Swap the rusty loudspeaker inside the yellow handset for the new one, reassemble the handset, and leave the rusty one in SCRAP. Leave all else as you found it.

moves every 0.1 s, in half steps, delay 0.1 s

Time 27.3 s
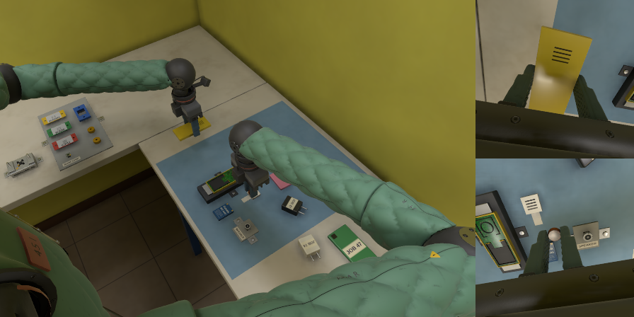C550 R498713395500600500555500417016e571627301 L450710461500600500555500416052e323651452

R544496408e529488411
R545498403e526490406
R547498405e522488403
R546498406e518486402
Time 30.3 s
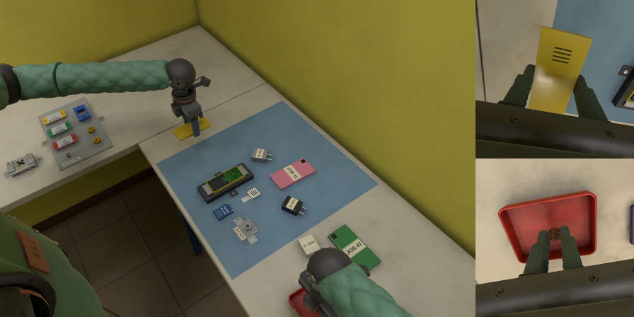C550 R535726321500600500555500416016e577616216 L450710460500600500555500416052e324651452

R498512499
hold
hold
hold
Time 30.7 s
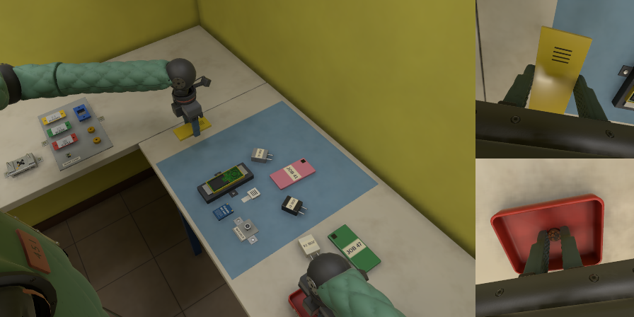C550 R535730322500600500555501416016e577618217 L450710461500600500555500416052e324651452

hold
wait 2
R499498502
hold
hold
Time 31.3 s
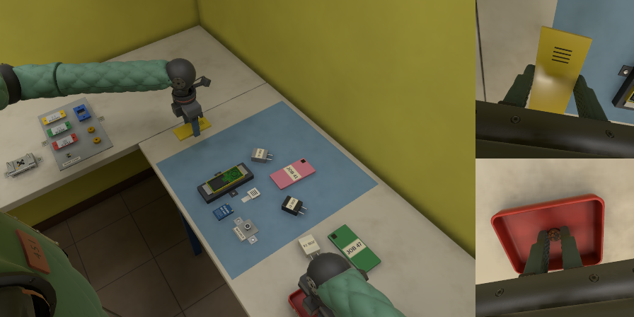C550 R535730322500600500555501416016e577618217 L450710460500600500555500416052e324651452

hold
R498500499500500500514
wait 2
R498498499
R498480499e504490511
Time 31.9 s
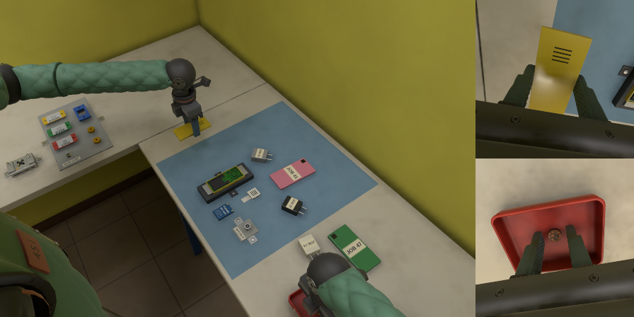C550 R535730322499600500555501416030e577618217 L450710461500600500555500416052e324651452

R498452499
R491428508
R479418524
R461430550
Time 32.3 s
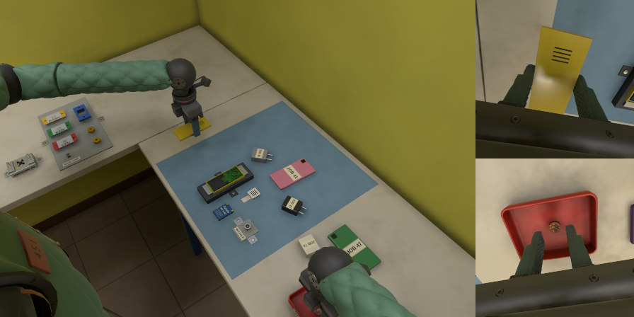C550 R534722322499600500555501416030e577614215 L450710460500600500555500416052e324651453

R442464574e522514601
R434488591e523522630
R433498592e516528632
R431498588e506534629
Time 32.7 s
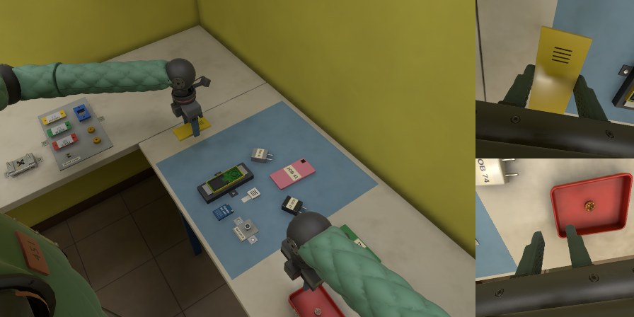C550 R524713337500600500555500416030e581616233 L450710460500600500555500416052e324651452

R431498585e499534628
R429496587e492532631
R432498587e486528629
R434504588e480526626
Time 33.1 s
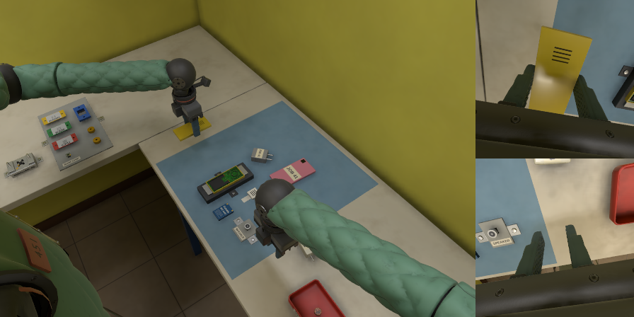C550 R509713357500600500555500416030e581622260 L450710461500600500555500416052e323651453

R435512586
R443526572
R461542550
R480538525
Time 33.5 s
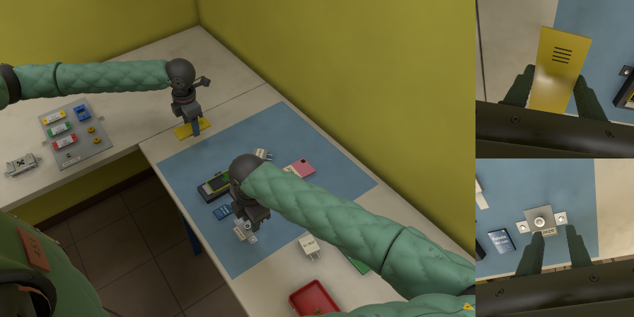C550 R495716376500600500555500416030e576629284 L450711461500600500555500416052e323651452

R492518507
hold
R500498497
hold
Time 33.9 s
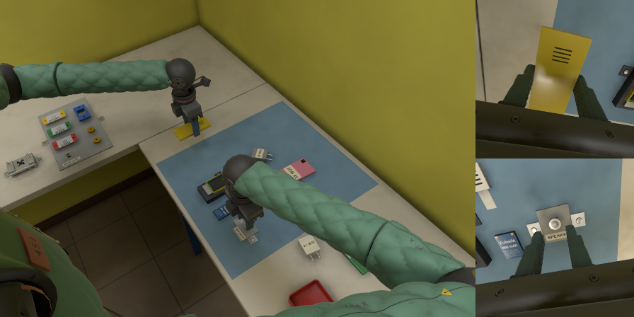C550 R492721379500600500555500416030e574633288 L450710461500600500555500416052e323651453

R501508498
R506524499e495506509
R507530501e493508512
R504524498501500498500e494510508
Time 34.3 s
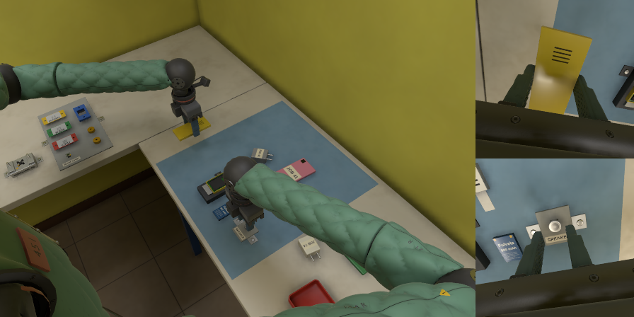C550 R493724380500600500555500416030e573634289 L450711461500600500555500416052e323651452

R501514496e493512505
Re496508505
R500498497
hold
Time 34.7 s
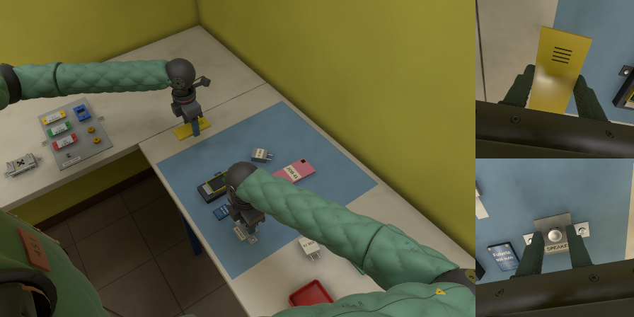C550 R493728380500600500555500416030e573635289 L450710461500600500555500416052e323651453

hold
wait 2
R502498497
hold
hold
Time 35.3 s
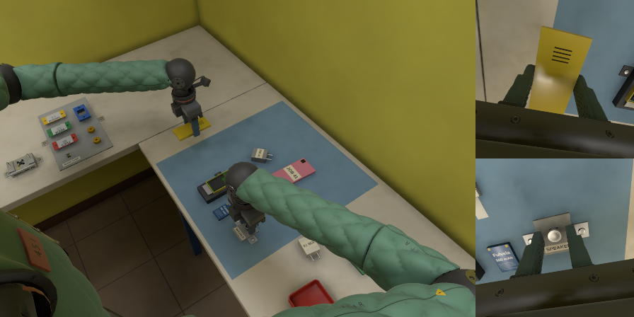C550 R494728380500600500555500416030e573635289 L450710461500600500555500416052e323651453

hold
R500498497500498500483
hold
R500498497500500500500
hold
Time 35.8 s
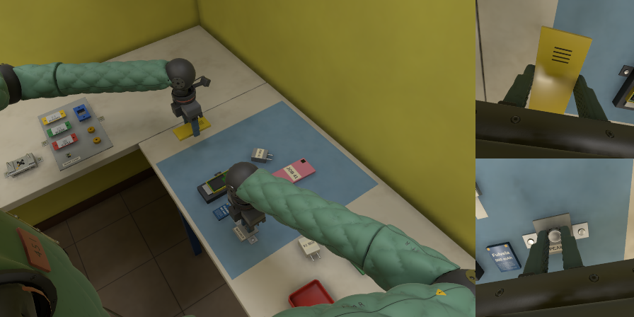C550 R494728380500600500555500417017e573635289 L450710461500600500555500416052e323651453

hold
R500496497500500500496
hold
R500498497
hold
R500486497
R500462497
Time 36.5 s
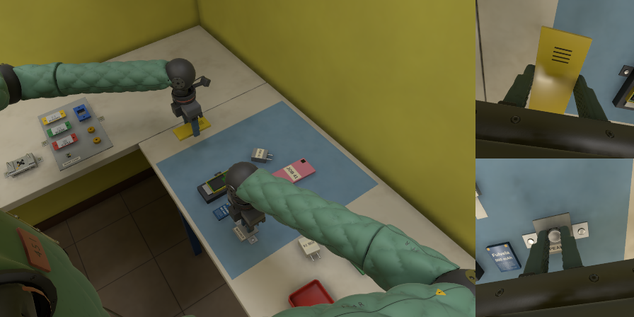C550 R493728379500600500555500417016e573635289 L450710461500600500555500416052e323651453

R496448518501500498500
R489452547502500497500
R483466573502500494500e479488575
R481482589503500492500e469494588
